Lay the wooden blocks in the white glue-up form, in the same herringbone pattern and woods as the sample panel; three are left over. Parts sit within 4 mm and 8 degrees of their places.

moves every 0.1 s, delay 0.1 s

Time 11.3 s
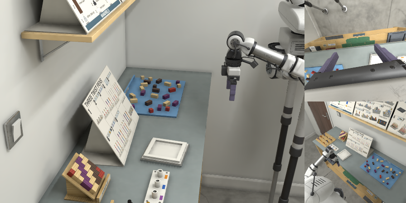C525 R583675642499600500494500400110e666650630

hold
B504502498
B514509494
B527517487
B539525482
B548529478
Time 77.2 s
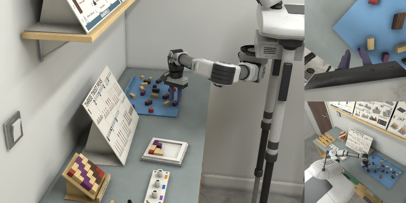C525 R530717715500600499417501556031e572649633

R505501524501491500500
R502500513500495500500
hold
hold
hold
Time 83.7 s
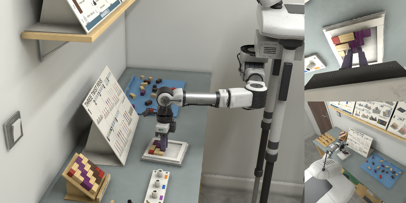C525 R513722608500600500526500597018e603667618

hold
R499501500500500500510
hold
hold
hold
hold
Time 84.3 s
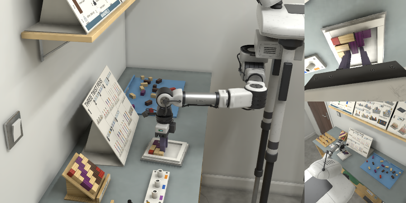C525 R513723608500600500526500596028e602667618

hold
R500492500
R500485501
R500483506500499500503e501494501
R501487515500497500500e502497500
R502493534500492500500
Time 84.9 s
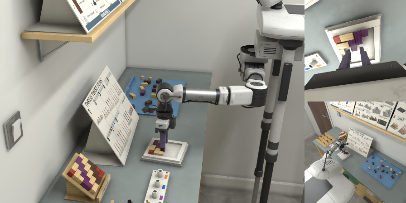C525 R513718610500600500525500597028e602665618

R503497552500488500500
R504501564500485500500
R504500568500484500500
R505500569500484500500
R505500570501484500500
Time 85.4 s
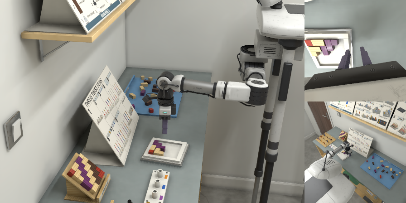C525 R515716638500600499502501600031e603663618

R504500570501484500500
R504500569500484500500e475496507
R504500569500484500500e471495509
R504500570500484500500e466495512
R504500570501484499500
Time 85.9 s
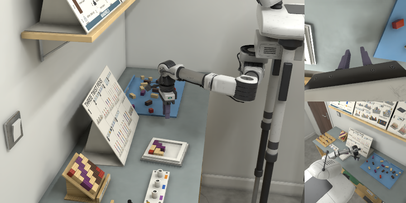C525 R517716673500600499474500597031e593661621

R504500569501484500500
R504500568500484500500
R505500569500484500500
R504500569500484500500
R504501568500484500500e453495538
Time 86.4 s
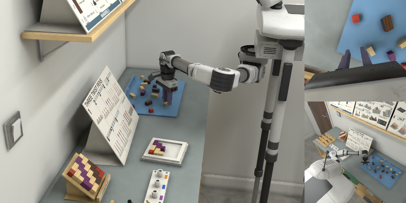C525 R519716705500600500451500587031e571656632

R504501566500484500500
R504502563501485500500
R503502552501488501500
R502501539500491501500
R501501523500494500500
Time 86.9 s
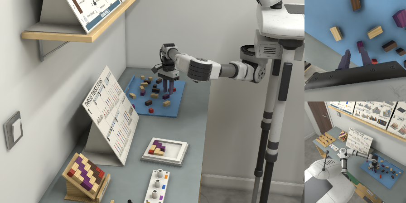C525 R521717740500600500429500571031e550653652

R500500512
R500500504501499500500
hold
hold
hold
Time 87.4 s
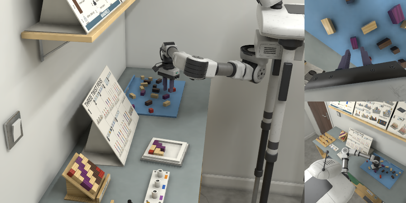C525 R522717744500600500426500568031e546652658

hold
R500504500
R500509500500501500500
R500513501
R500513501500501500500
R500511500
R500507500
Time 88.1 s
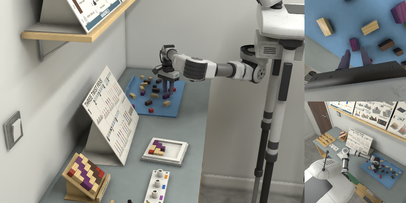C525 R522722745500600500427500568031e546654658

hold
hold
R500500499500500500469
hold
hold
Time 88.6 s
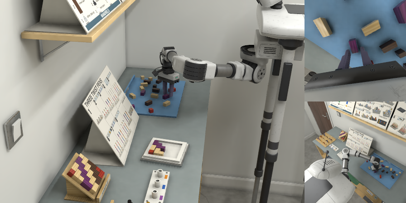C525 R522723745500600500427500569030e546655658

hold
hold
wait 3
R500488500
R500478499
R499475495500501500500
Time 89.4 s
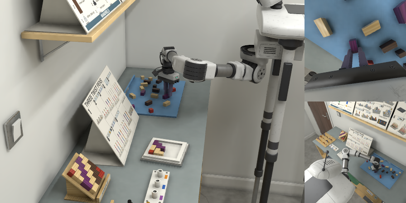C525 R522722744500600500427500569018e546654658

R500481486500503500500
R499489468500507500500
R499496451500511500500e529507462
R499500440500513499500
R499501436500514499500
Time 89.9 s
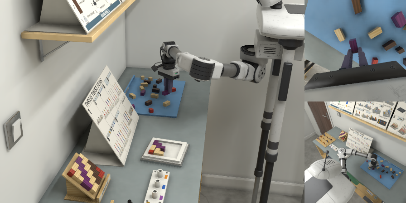C525 R521714736500600500432500573018e554652648

R498500435500514500500
R499500434500514500500
R499500434499515500500
R498500434500515500500
R498500435500514500500e542513478
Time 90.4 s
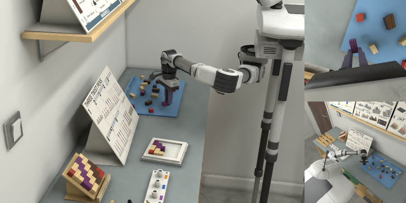C525 R520714699500600500455500589018e577656628

R499500435500514500500
R498500435499514500500
R498500434499515500500
R498501434500515500500
R499501434500514500500
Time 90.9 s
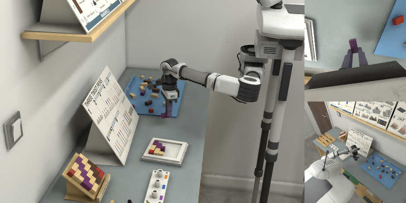C525 R519714666500600500479500598018e597662619

R498500434500514500500
R498500435499515500500
R498500435499515500500
R498501435499514500500
R498502436500514500500
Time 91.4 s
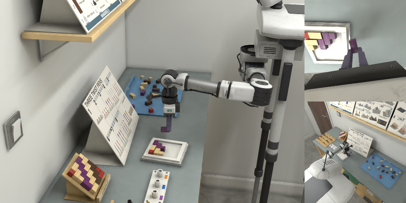C525 R518714632500600500504500600018e607664617

R498504441500513500500
R499504451499511501500
R499503463499508501500
R499502478499505500500
R498501489500503500500
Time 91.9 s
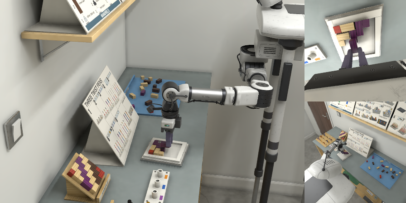C525 R518716604500600500524500597018e607665617

R499500496
hold
hold
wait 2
R500501500
R500502500
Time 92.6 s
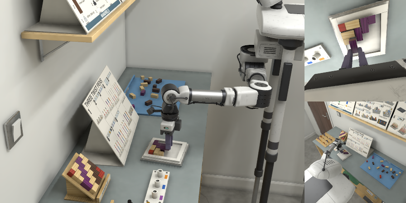C525 R518716601500600500527500596018e606666617

R500505500
R500507500
R500509501
R499509502
R497509502
